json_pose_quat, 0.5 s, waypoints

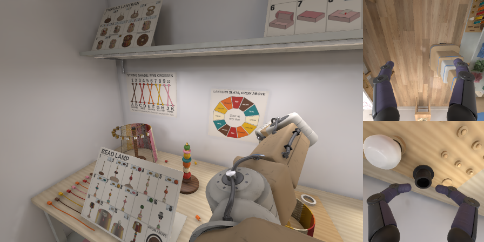R -83 -816 71, 10 -21 -97, 91 42 0, 47, tips 0 -32 130, 0 31 131. L 435 362 296, 0 0 -100, 0 -100 0, 126, tips 0 75 146, 0 -74 147. Base. Head -69 19. Camera 54 -90 594, 34 -88 -33, -93 -36 0
{"right": {"position": [-0.083, -0.816, 0.071], "rotation": [0.100, 0.537, 0.835, -0.063], "gripper": 0.047, "thumb": [0.000, -0.032, 0.130], "index": [0.000, 0.031, 0.131]}, "left": {"position": [0.435, 0.362, 0.296], "rotation": [0.000, 1.000, 0.000, -0.001], "gripper": 0.126, "thumb": [0.000, 0.075, 0.146], "index": [0.000, -0.074, 0.147]}, "base": [0.000, 0.000, 0.000], "head": [-1.200, 0.330]}

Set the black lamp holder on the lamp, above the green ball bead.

{"right": {"position": [-0.083, -0.817, 0.044], "rotation": [0.099, 0.537, 0.835, -0.066]}, "head": [-1.200, 0.333]}
